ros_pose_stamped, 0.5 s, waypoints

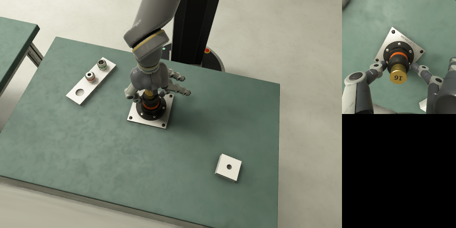R 577 -195 97, 0 0 -100, -33 94 0, 62, tips 0 -44 176, 30 125 157, 0 42 178, -30 125 157. Camera 934 -148 765, -40 3 -92, -2 100 5
pose: {position: {x: 0.5766, y: -0.1954, z: 0.0967}, orientation: {x: 0.168, y: -0.986, z: 0.002, w: 0.000}}
gripper: {position: 0.0621}
thumb: {thumb_x: 0.0000, thumb_y: -0.0439, thumb_z: 0.1756}
index: {index_x: 0.0303, index_y: 0.1246, index_z: 0.1569}
middle: {middle_x: 0.0000, middle_y: 0.0416, middle_z: 0.1779}
ring: {ring_x: -0.0303, ring_y: 0.1245, ring_z: 0.1569}

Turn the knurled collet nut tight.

pose: {position: {x: 0.5765, y: -0.1957, z: 0.0967}, orientation: {x: 0.165, y: -0.986, z: 0.001, w: 0.000}}
gripper: {position: 0.0403}
thumb: {thumb_x: 0.0000, thumb_y: -0.0363, thumb_z: 0.1747}
index: {index_x: 0.0303, index_y: 0.1226, index_z: 0.1589}
middle: {middle_x: 0.0000, middle_y: 0.0297, middle_z: 0.1761}
ring: {ring_x: -0.0303, ring_y: 0.1225, ring_z: 0.1589}
